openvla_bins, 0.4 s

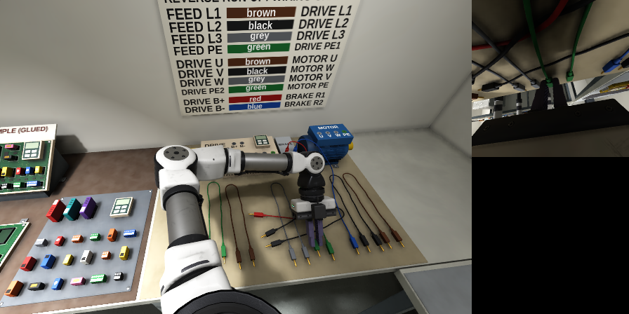R 226 239 594, 8 100 1, 99 -8 8, 11. Base. Head -6 43. Camera 607, 0 -73 -69

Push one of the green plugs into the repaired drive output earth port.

120 76 115 174 140 130 1 128 128 128 128 128
